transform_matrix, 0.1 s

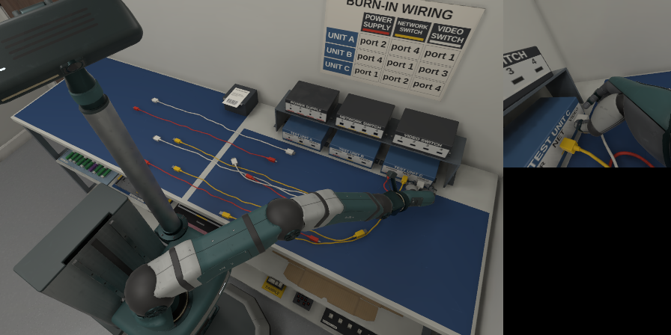R 536 725 910, -7 88 -46, 100 8 1, 16, tips 15 26 124, 16 69 126, 6 45 69. Base. Camera 431 -34 1819, -38 49 -78, 85 51 -10
matrix: -0.043 0.997 -0.071 0.536 0.459 0.083 0.885 0.725 0.887 0.006 -0.461 0.910; gripper: 0.016; thumb: 0.015 0.026 0.124; index: 0.016 0.069 0.126; middle: 0.006 0.045 0.069
base: 0.000 0.000 0.000

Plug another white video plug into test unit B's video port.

matrix: -0.035 0.998 -0.055 0.535 0.460 0.065 0.885 0.699 0.887 0.006 -0.461 0.937; thumb: 0.015 0.025 0.124; index: 0.015 0.068 0.126; middle: 0.006 0.045 0.071
base: 0.000 0.000 -0.001
